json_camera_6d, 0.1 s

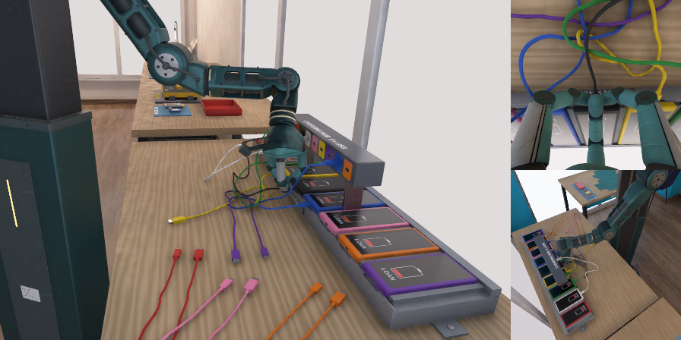R 83 43 928, 17 90 40, 32 -43 84, 14, tips 0 -14 139, 13 8 139, 14 -8 122. Base. Camera 412, 4 -93 -36
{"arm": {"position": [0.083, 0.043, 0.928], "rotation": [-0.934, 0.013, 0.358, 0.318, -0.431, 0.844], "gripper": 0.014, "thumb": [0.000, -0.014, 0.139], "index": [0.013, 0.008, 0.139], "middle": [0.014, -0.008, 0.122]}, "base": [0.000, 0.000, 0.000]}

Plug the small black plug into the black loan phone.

{"arm": {"position": [0.086, 0.043, 0.928], "rotation": [-0.933, 0.015, 0.359, 0.318, -0.430, 0.845], "gripper": 0.011, "thumb": [0.000, 0.008, 0.120], "index": [-0.014, -0.008, 0.111], "middle": [0.015, -0.009, 0.120]}, "base": [0.000, 0.000, 0.000]}
